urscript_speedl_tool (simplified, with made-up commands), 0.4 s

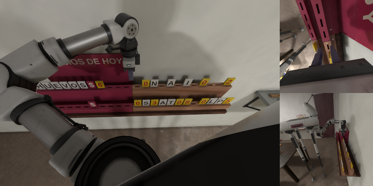R -44 366 394, 0 100 -1, -2 1 100, 26. Base. Head -23 52. Camera 1428, 0 79 61, 100 0 0

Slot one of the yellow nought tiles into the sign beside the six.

speedl(in_tool([-0.157, 0.003, 0.061, 0.00, 0.00, 0.00]), a=5)
rq_move(194)
set_base([0.000, 0.000, 0.000])
set_head([0.00, 0.00])
